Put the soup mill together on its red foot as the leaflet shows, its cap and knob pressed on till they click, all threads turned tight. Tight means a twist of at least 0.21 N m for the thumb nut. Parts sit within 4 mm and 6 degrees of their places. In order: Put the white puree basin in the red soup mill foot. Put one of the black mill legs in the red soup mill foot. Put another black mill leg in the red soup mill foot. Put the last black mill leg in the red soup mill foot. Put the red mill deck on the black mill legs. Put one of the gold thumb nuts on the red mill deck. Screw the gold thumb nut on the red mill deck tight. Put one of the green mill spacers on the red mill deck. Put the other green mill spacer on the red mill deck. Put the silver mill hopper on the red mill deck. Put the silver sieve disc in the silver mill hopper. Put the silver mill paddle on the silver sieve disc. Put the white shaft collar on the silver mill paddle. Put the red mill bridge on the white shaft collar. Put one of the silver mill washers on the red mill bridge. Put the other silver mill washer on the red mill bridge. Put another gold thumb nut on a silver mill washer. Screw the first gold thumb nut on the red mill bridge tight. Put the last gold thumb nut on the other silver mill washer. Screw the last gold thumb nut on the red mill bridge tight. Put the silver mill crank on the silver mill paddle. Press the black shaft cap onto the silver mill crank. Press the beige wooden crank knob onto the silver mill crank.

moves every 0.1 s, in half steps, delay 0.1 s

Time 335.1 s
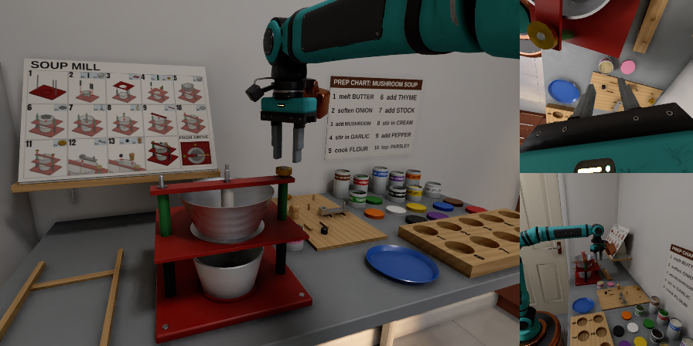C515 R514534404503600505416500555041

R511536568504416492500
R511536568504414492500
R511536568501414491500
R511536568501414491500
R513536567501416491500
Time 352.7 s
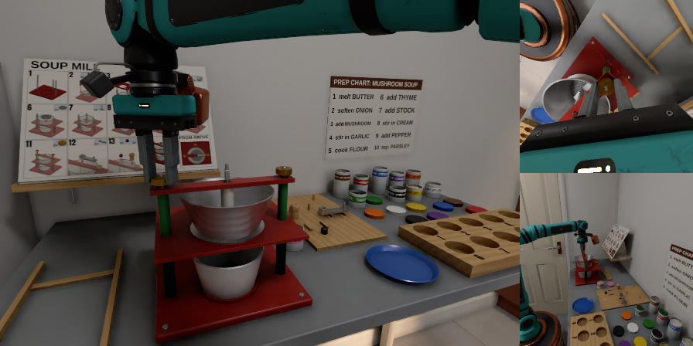C515 R460533356501600500403501526041

hold
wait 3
R503466501
R508438506500496500500
R530426528500480500500
R556442552500464500500
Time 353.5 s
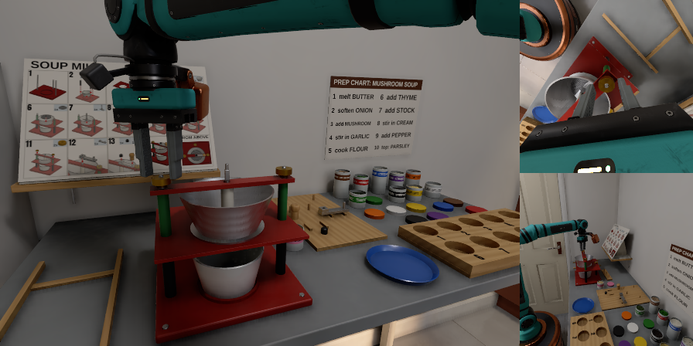C515 R460529357501600500403501525041

R578476576500448500500
R589506585501440502493
R593530590500436500500
R594538592502436499500
R594540592502436499500
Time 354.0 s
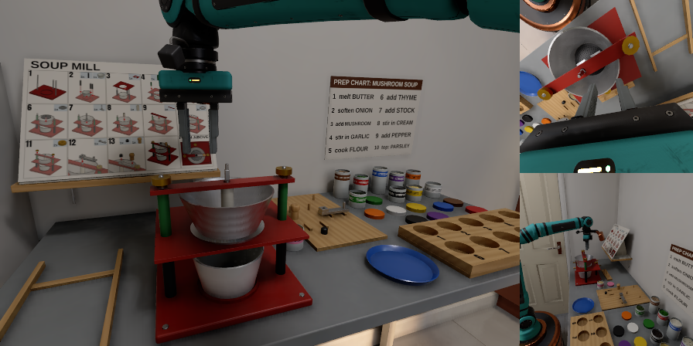C515 R477525374500600499401500484034

R594538592502436499500
R595538590502434499500
R594538592502434499500
R594538592502436499500
R594538592500436500500
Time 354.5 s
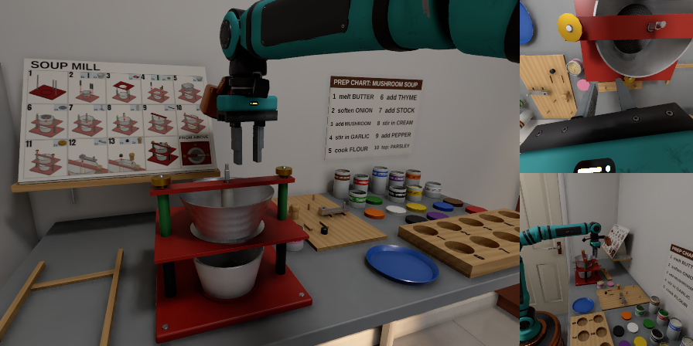C515 R496534394500600500420500440034

R593538590500436500500
R593538590500436500500
R593538590502436499500
R594538592502436499500
R592540593502436499500
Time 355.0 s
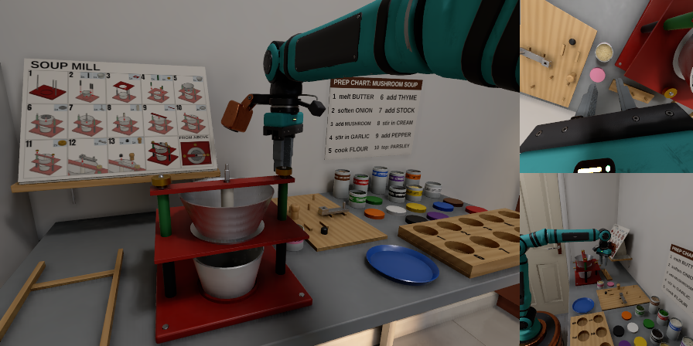C515 R516543414500600500457500410034

R592538593502436499500
R591538591502434499500
R591540589499436498500
R587550586499438498500
R580564582499444498500
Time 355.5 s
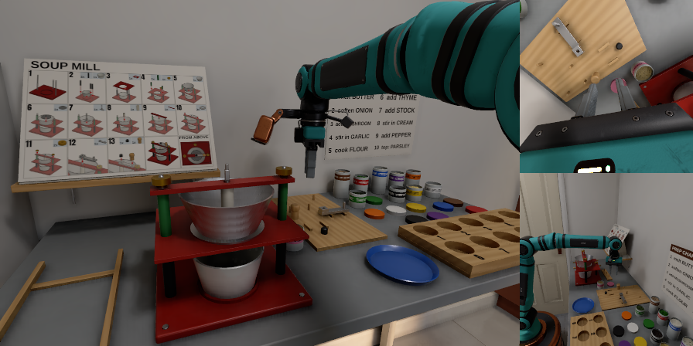C515 R536552435499600500505500400034

R564584564502454499500
R547594544502468499500
R526590523502482499500
R513572508
R503544501
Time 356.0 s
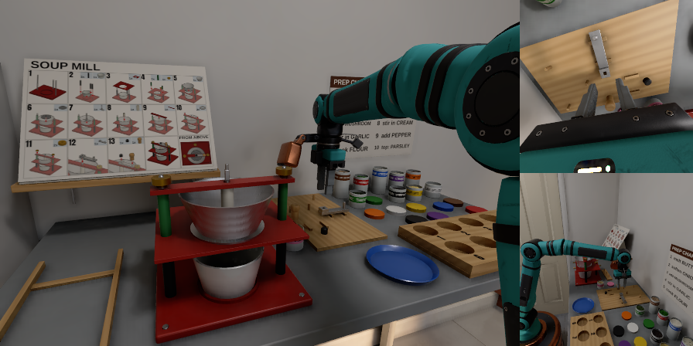C515 R547570446499600500532500405034

hold
hold
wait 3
R497498499
hold
R497498499
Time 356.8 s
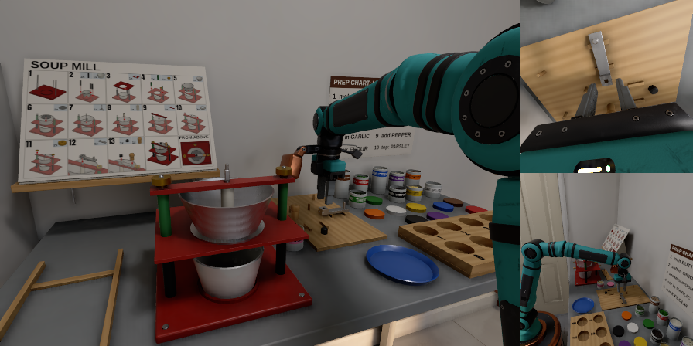C515 R547574447500600500532501405034

R497496499
hold
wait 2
R501522497
R501546497
R501554497
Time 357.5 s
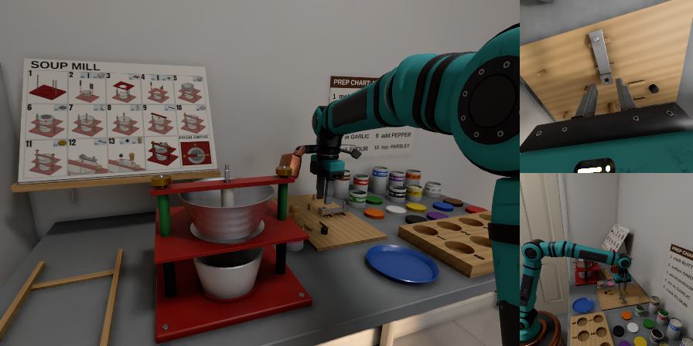C515 R547574447500600501532501405034

R499542498
R499520496500498500500
hold
R499500498
R499498498500500500466
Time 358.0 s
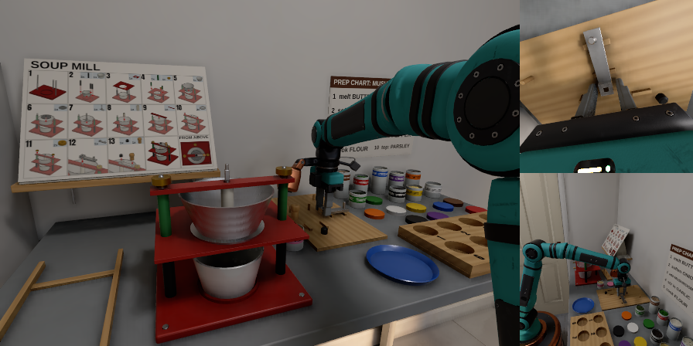C515 R547583447500600500533500406034

hold
hold
hold
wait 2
R499468496
R495436489
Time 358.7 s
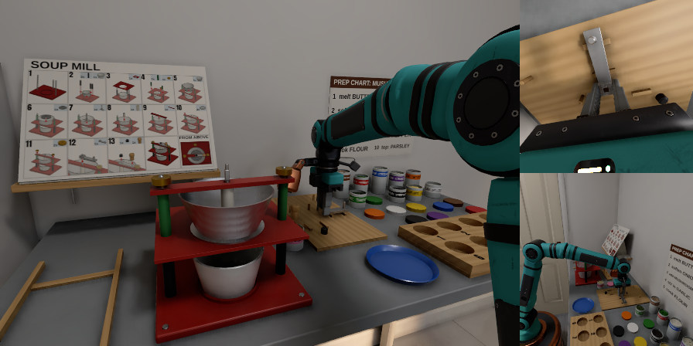C515 R547583447500600500533500405022

R481406472
R464398452
R447408431
R436420415
R429430407
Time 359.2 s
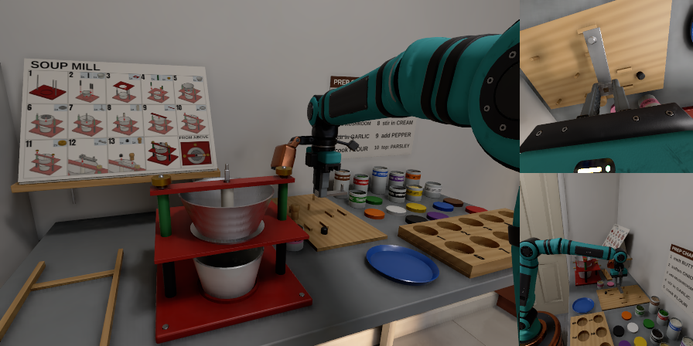C515 R539564436500600500533500405022

R429434405
R429436405
R429438405
R429438405
R429438405
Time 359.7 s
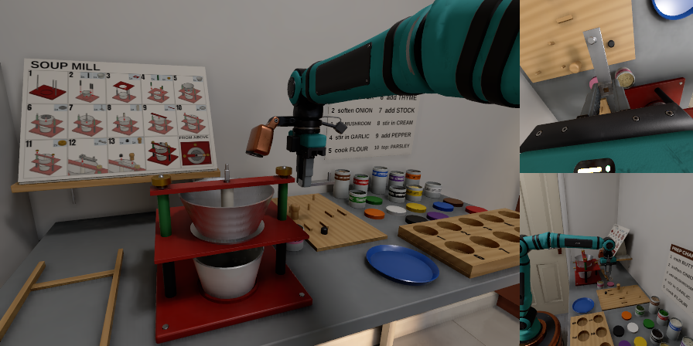C515 R523550416500600501533501405022

R429436405
R429436405
R428436403
R429438405
R429436405
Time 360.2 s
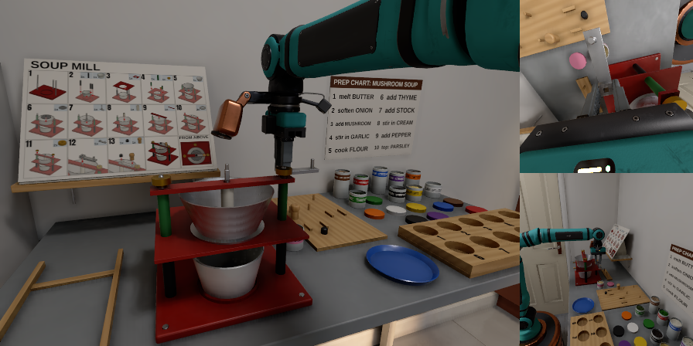C515 R508537396500600501533500405022

R429436405
R429436405
R429438405
R429438407
R433442412498498501500
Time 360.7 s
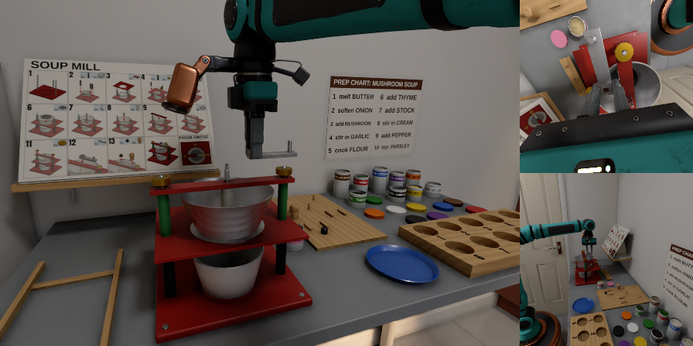C515 R494525377500600501533501405022

R446458427
R460478445
R478492469
hold
hold
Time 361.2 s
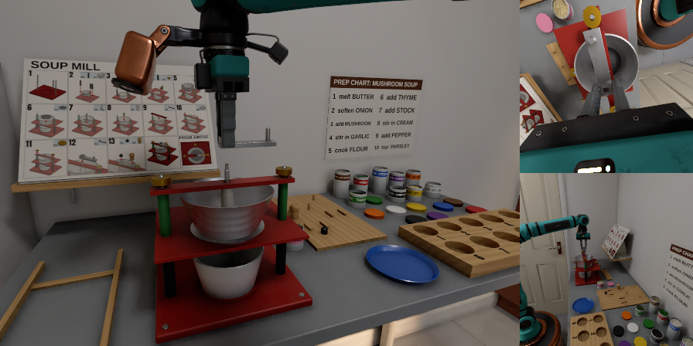C515 R484519365500600500533500406022

hold
hold
hold
R504496499
hold
hold
R503498497
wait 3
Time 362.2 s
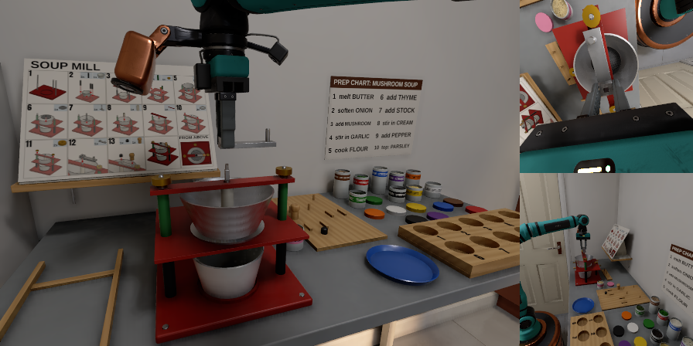C515 R485519365500600500533500406022

R501516497
R501532497
R501538497
R503528497
R503516497
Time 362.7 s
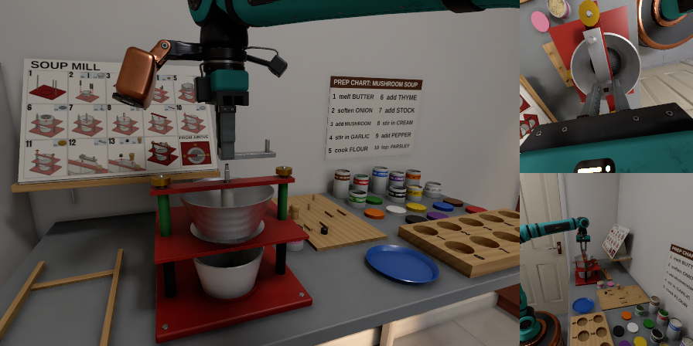C515 R485525365500600500533500406022

R503512497
R502506499
hold
hold
hold
R501502497
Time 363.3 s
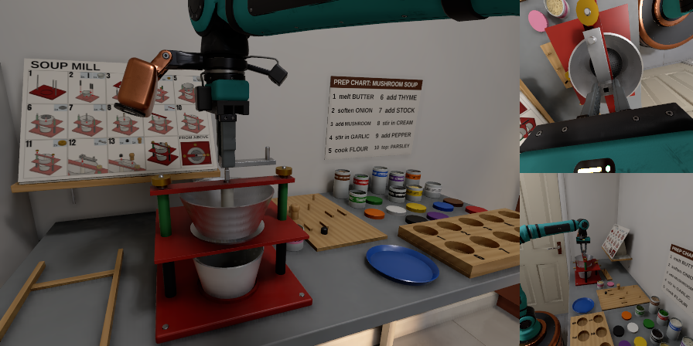C515 R485527365500600500533500406022

R501508497
R501512497
R502512499
hold
R502502499
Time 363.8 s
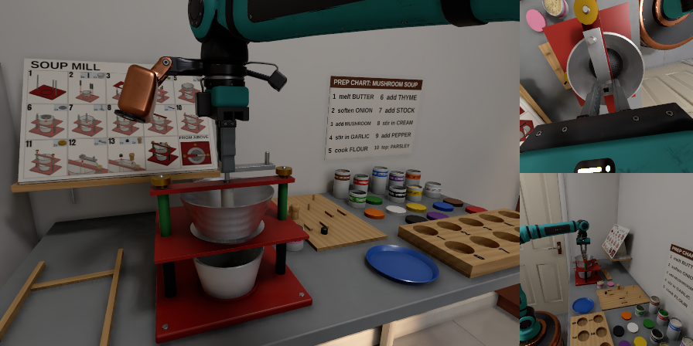C515 R485530365500600500533500406022

hold
hold
hold
R501508497
R503520497
R503520497
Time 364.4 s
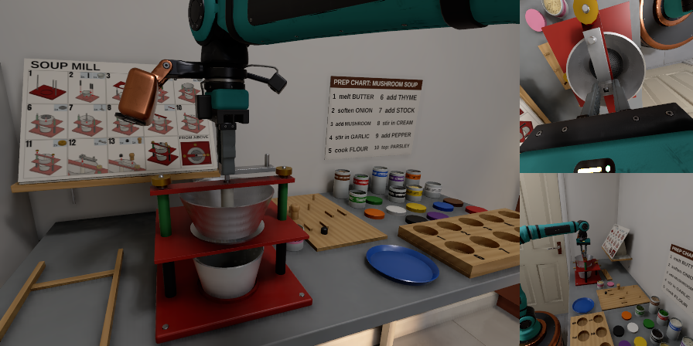C515 R485532365500600500533500406022

hold
hold
hold
R501498497500500500510
hold
hold
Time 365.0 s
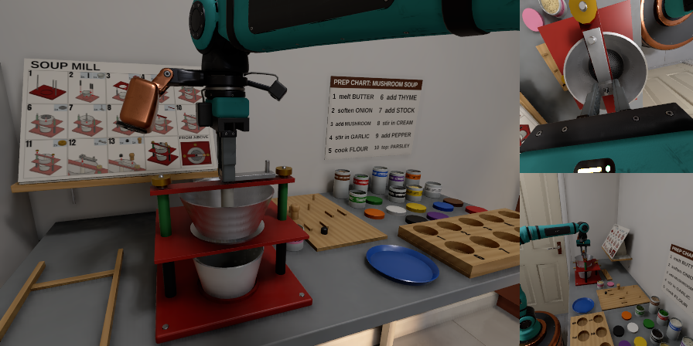C515 R485533365500600500533500406032

hold
R502498499
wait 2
R501466497
R504436501
R522410516500492500500
R543412537500484500500
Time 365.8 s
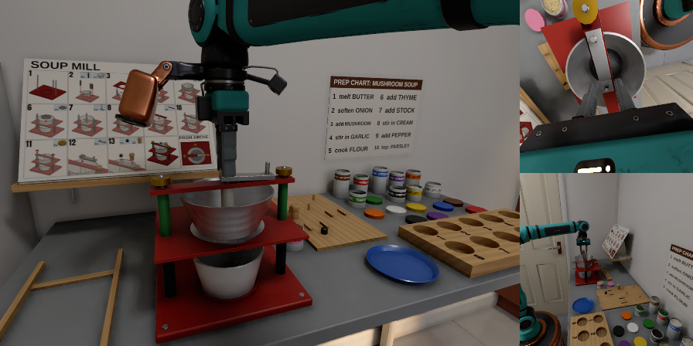C515 R485527365500600500533500406032

R569444560500474500500
R587484578500468500497
R598514587500464500500
R603526589502462499500
R603530589501462497500
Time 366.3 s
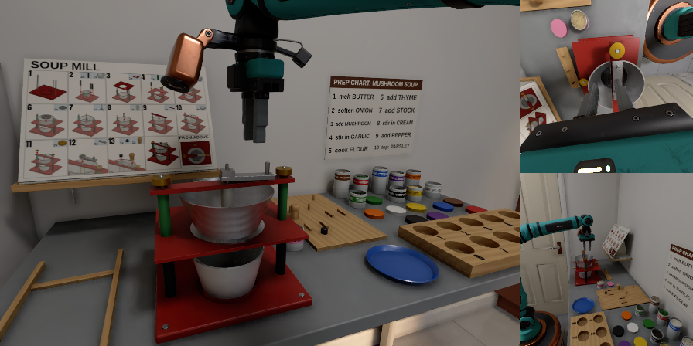C515 R500520379499600499553500415029

R604532591501462497500
R602532592501462497500
R602532592501462497500
R601532590502462499500
R601536590502462499500
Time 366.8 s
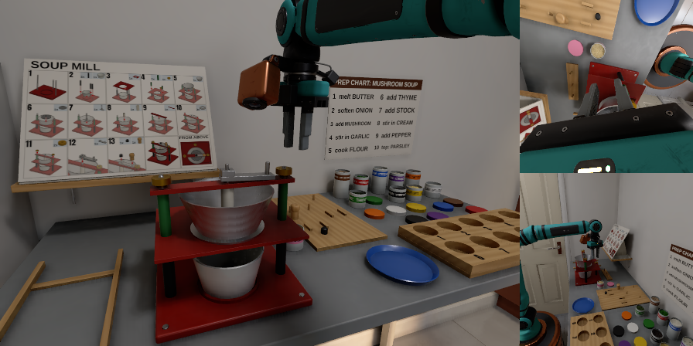C515 R522527399499600499575500433029

R595550583502464499500
R586570576501468497500
R568594558501476497500
R549614543501482497500
R528628523
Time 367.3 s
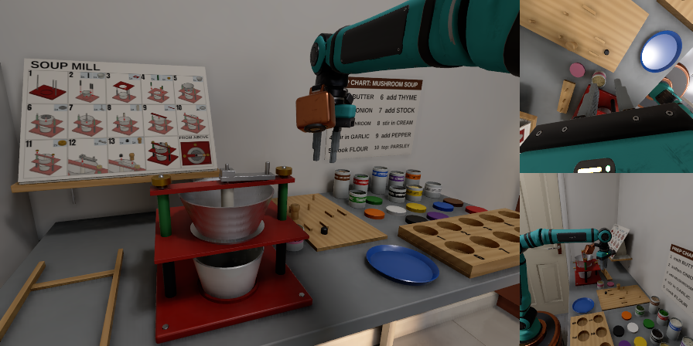C515 R539541416499600500588501453029

R513634508
R504632501
R501624497
R499602498
R499576498
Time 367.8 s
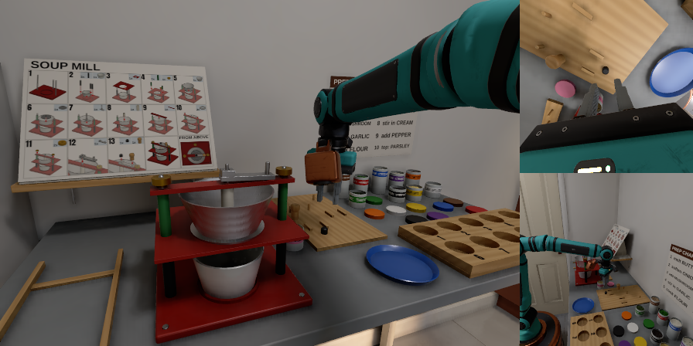C515 R542566418500600500590500456029

R499542498
R501518497
hold
hold
hold
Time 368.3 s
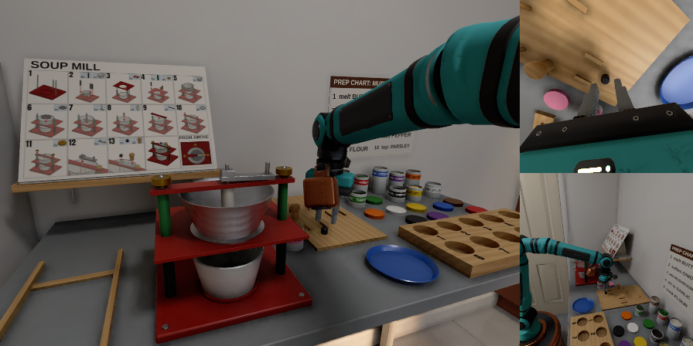C515 R542577418500600500590500456029

hold
hold
R499498498
R497498499
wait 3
R500516500
R498536501500498500500
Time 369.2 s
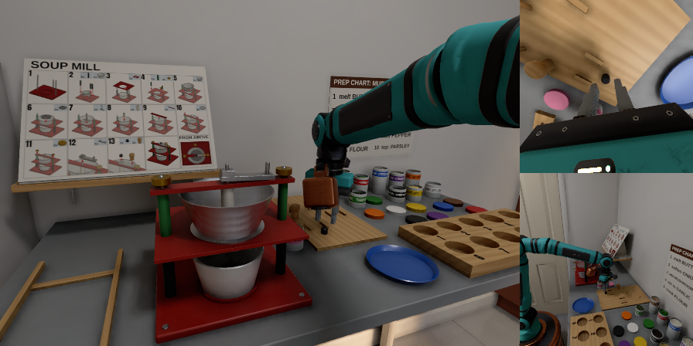C515 R542577418500600500590500456029

R499544503
R498534501
R499518498
hold
hold
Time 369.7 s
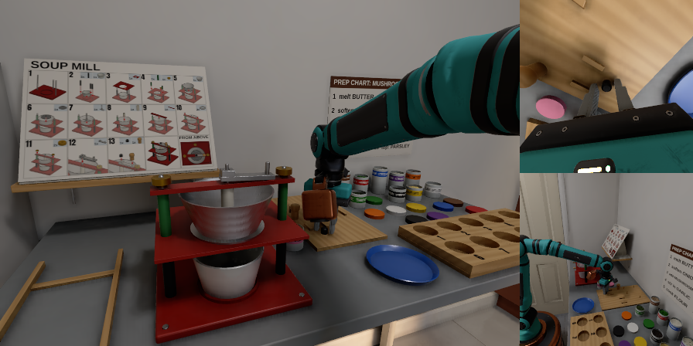C515 R541584419500600500590500456029

R500496500500500500471
hold
hold
R501498497
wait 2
R499466498
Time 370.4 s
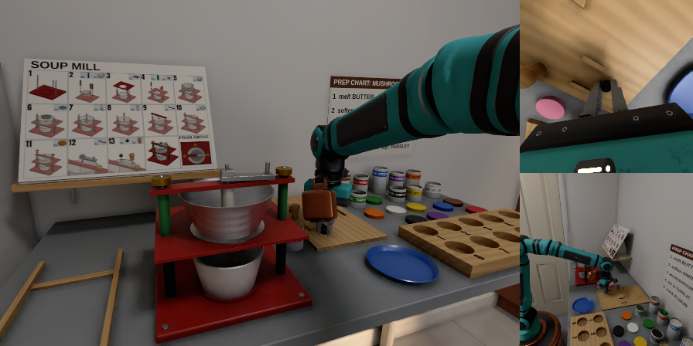C515 R542584419500600500590500456017

R499430498
R499390498
R499368498
R499358496
R494356494
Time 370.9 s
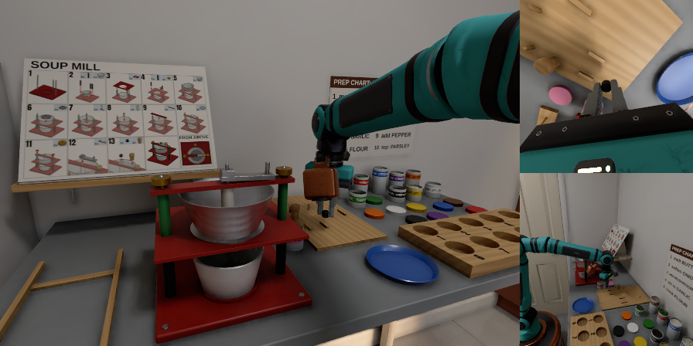C515 R541566419500600500590500456017

R481360481
R464370465
R442388443
R425410427
R410430413
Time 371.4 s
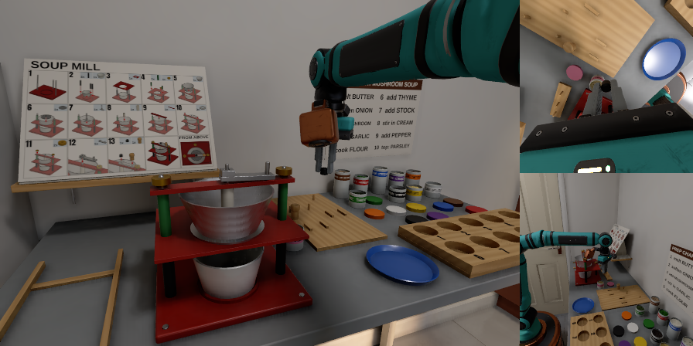C515 R536541414500600500590500456017

R403446409
R399454406
R399458404
R401456403
R401458403
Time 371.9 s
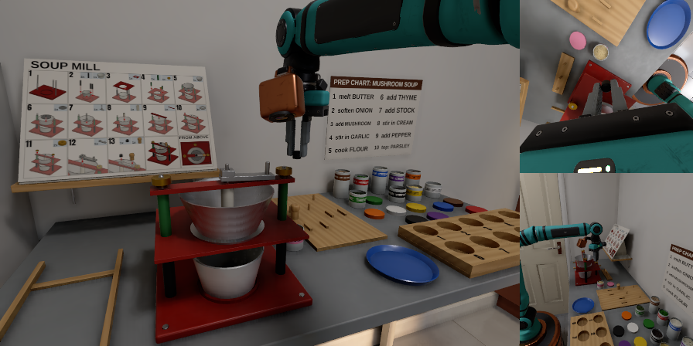C515 R514528393501600500590500456017

R401458403
R399458404
R399460406
R407468410
R430494430
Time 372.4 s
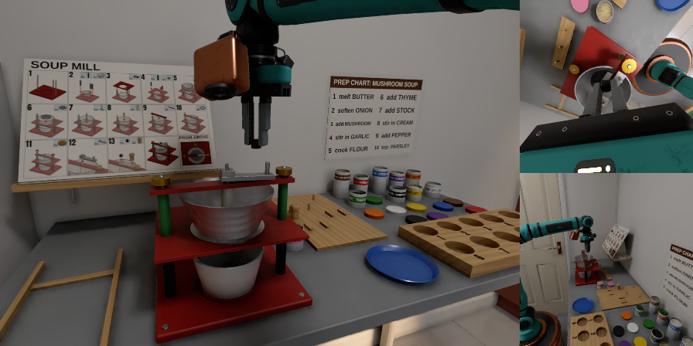C515 R493519373501600501590500456017

R456520453
R479528479
hold
hold
hold
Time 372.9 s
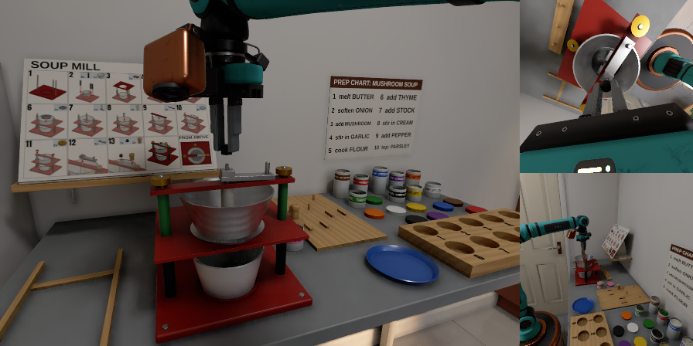C515 R485522365500600500590500456017

hold
R501498497
R501500497
R503510497
R503522497
R503526497
R503520497
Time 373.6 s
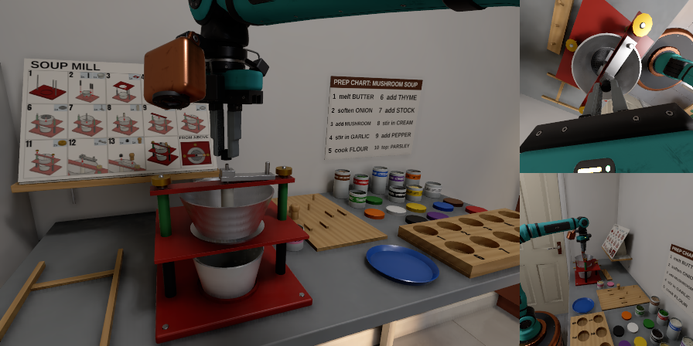C515 R485524365500600500590500456017

R501510497
hold
R501498497
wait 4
R503498497
hold
hold
R504504499
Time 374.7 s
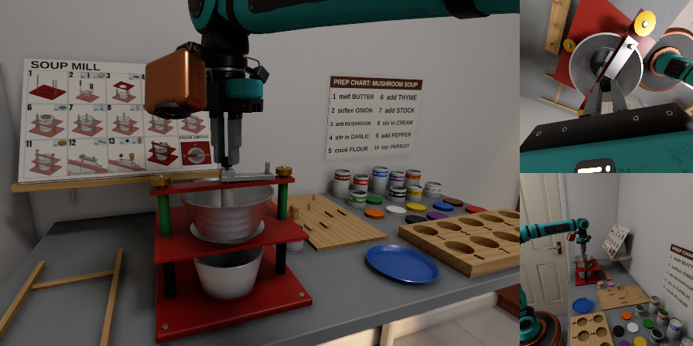C515 R485527365500600500590500456017

R502512499
R502516499
R501516497
R503514497
hold
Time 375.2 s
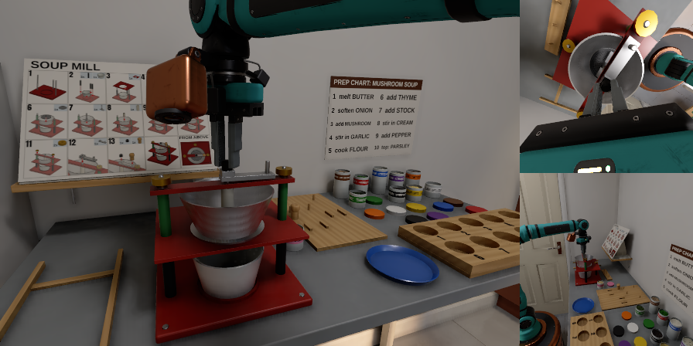C515 R485528365500600500590501456017

hold
hold
R501506497
R501500497
R501494497
R501490497
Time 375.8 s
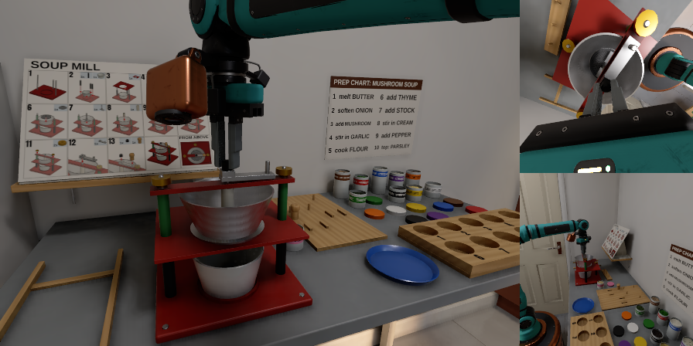C515 R485528365500600500590500456017

hold
R503490497
hold
hold
R502496499
R502500499
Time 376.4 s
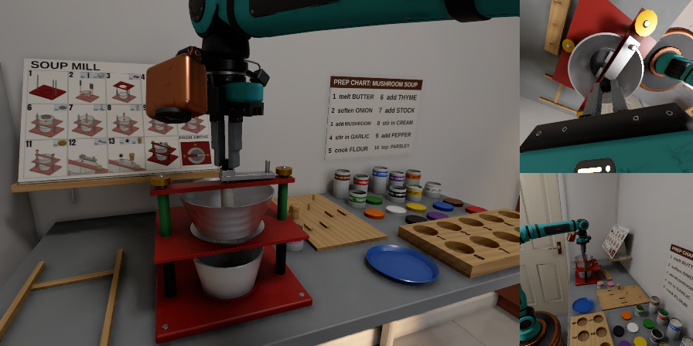C515 R485528365500600500590500456017

hold
hold
hold
R501498497500500500510
hold
